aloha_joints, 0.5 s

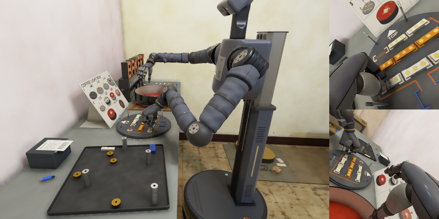R joints 52 73 -50 83 139 -67 -76, 524 -345 208, 15 41 -90, 30 85 44, 96, tips 15 -12 123, 21 106 124, 4 106 125, -13 107 122, -28 104 102. L joints 40 26 -65 116 14 -89 62, 475 39 43, 2 -1 -100, -99 12 -2, 0, tips 15 -40 125, 17 -52 126, 6 -43 75, -10 -40 66, -21 -39 60. Torso joints 651. Base. Camera 404 964 504, -1 -93 -37, -100 1 0
[0.690, 0.451, -1.126, 2.029, 0.248, -1.557, 1.084, 0.00, 0.015, -0.040, 0.125, 0.017, -0.052, 0.126, 0.006, -0.043, 0.075, -0.010, -0.040, 0.066, -0.021, -0.039, 0.060, 0.910, 1.269, -0.881, 1.454, 2.423, -1.175, -1.323, 1.00, 0.015, -0.012, 0.123, 0.021, 0.106, 0.124, 0.004, 0.106, 0.125, -0.013, 0.107, 0.122, -0.028, 0.104, 0.102, 0.651, 0.000, 0.000, 0.000]

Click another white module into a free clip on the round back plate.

[0.664, 0.457, -1.144, 1.997, 0.220, -1.500, 1.078, 0.00, 0.016, -0.050, 0.121, 0.018, -0.042, 0.122, 0.006, -0.043, 0.069, -0.010, -0.040, 0.061, -0.021, -0.039, 0.056, 0.915, 1.259, -0.883, 1.443, 2.418, -1.180, -1.321, 1.00, 0.015, -0.012, 0.123, 0.021, 0.106, 0.124, 0.004, 0.106, 0.125, -0.013, 0.107, 0.122, -0.028, 0.104, 0.102, 0.651, 0.000, 0.000, 0.001]
